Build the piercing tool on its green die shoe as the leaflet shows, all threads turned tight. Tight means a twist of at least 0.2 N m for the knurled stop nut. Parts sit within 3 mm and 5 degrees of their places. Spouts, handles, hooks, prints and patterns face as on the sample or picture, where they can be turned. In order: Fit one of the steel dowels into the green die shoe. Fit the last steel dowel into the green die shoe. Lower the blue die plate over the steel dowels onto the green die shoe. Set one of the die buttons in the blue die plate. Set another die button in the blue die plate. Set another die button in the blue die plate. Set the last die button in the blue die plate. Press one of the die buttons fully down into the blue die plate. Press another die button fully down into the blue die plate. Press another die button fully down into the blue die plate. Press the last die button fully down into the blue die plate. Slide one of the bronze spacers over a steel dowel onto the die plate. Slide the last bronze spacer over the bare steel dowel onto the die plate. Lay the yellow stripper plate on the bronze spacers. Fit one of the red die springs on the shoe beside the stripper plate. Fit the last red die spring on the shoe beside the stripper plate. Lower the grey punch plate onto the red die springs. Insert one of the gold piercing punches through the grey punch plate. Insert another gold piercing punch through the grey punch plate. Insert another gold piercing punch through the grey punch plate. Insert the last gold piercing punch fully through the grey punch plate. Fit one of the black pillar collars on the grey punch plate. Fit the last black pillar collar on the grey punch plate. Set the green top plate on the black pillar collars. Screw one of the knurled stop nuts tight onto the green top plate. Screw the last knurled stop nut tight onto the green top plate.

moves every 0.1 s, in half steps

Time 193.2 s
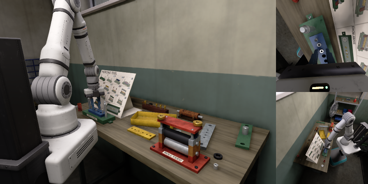C515 R433585498500600500588500548027e426445455

R541442491500498500500
R566440485
R587446474500498500500
R595454465501496501500
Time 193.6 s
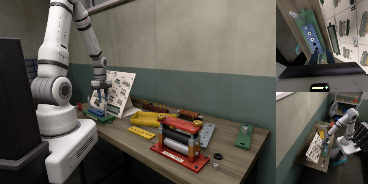C515 R448573494499600501587500550027e429440443

R599464458501496501500
R599470453500496500500
R596474450500496500500
R596476447500494500500
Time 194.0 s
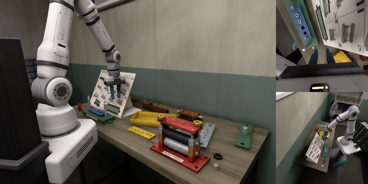C515 R469566484498600502585501552027e435437433

R596478441501494501500
R595480439
R594482437501496499500
R593484439501494499500
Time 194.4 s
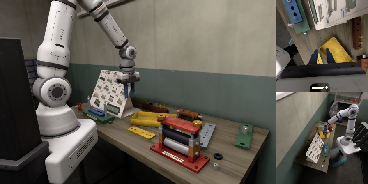C515 R489561471497600504583500555027e440437427

R593486436
R594486434501496501500
R592486433501496501500
R590488433500494500500
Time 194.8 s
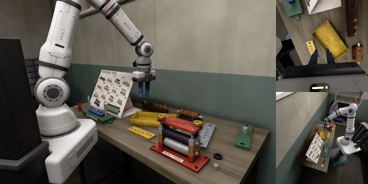C515 R509558457496600505581500558027e447438423

R590490433500494500500
R589492430501496501500
R589492427501496501500
R588494429500496500500
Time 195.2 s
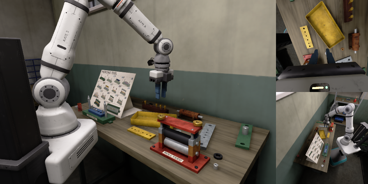C515 R528556442495600507579500561027e458441419

R585494429500496500500
R585496426501496501500
R585498423501496501500
R582500423501496501500
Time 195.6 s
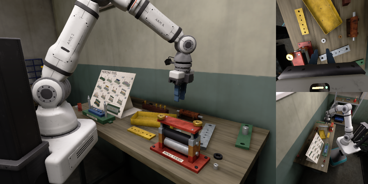C515 R546555426493599508577500563027e470447414

R581502422500496500500
R576506418500496500500
R572514414501496501500
R566522411503496500500
